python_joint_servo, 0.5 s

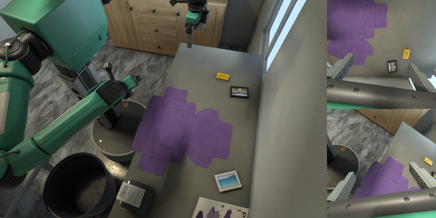R joints 77 55 -83 127 -66 55 -82, 406 -79 1171, -22 70 -68, 66 62 43, 110. L joints 102 42 -88 100 101 -98 59, 583 197 1267, 0 0 -100, 0 100 0, 110. Torso joints 797. Base. Camera 817 -454 1812, -30 43 -85, 89 45 -9
right.servo_j([1.351, 0.967, -1.447, 2.219, -1.150, 0.960, -1.426])
right.gripper.move(0.110)
left.servo_j([1.784, 0.731, -1.543, 1.752, 1.757, -1.707, 1.037])
left.gripper.move(0.110)
torso.move(0.797)
base.move(0.000, 0.000, 0.000)

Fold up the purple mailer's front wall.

right.servo_j([1.004, 0.960, -1.388, 2.239, -1.075, 0.474, -1.112])
